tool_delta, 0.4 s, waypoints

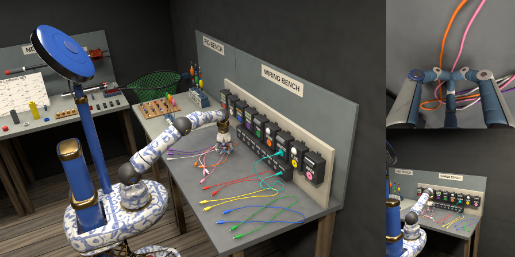R 79 1110 1659, 0 100 1, -81 0 59, 1, tips 0 -8 134, 7 5 134, -7 5 134. Base. Camera 1930, -5 49 87, 99 10 0

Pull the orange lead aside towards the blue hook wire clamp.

R501500488500500500499t500511492i485491488m513492488
